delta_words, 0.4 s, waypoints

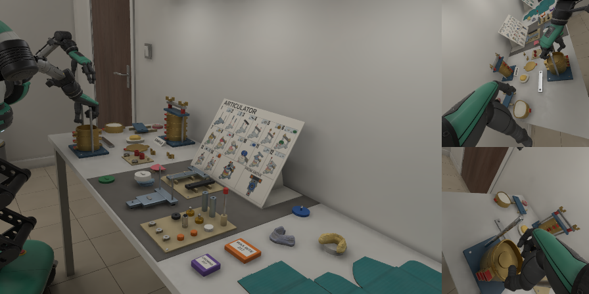R -541 388 1423, 5 100 -3, 44 1 90, 26, tips 17 18 107, 16 76 107, 6 44 74, -10 40 66, -22 39 59. L -658 250 1698, 0 100 -1, -95 0 32, 96, tips 15 12 123, 24 -105 125, 6 -105 126, -10 -40 66, -21 -39 59. Base. Camera 513, 2 31 95, 100 -6 0

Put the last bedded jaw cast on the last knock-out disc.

R up 2 open 1t500501500i500500500m500500500r500500500l500500499 L right 0t500501500i500500500m500500500r500500500l500500500 B500500500
